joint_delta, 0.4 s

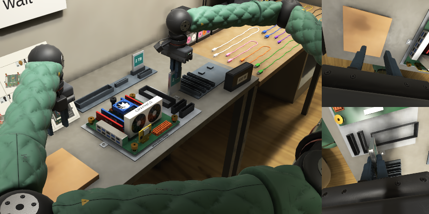R joints 93 48 -87 114 -87 94 -20, 705 -178 142, 1 -1 -100, 100 -6 1, 9. L joints 106 57 -100 105 -81 91 -136, 758 336 175, 0 0 -100, -6 -100 0, 42. Torso joints 622. Camera 50 830 823, 47 -67 -57, -80 -60 3

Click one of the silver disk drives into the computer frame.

R489501500550497493549491 L500500500499500500500500
